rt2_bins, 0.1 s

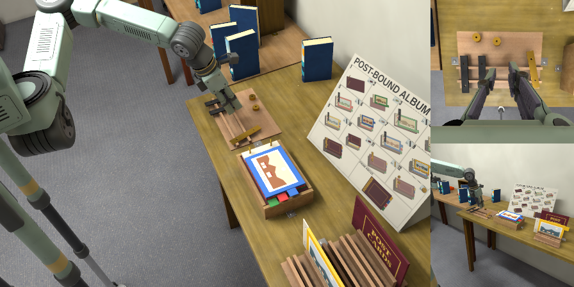R 693 1 76, 32 -8 -95, -23 -97 0, 25. Camera 281 -781 817, 28 65 -71, 84 -53 -15

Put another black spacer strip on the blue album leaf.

0 130 139 123 128 128 128 196
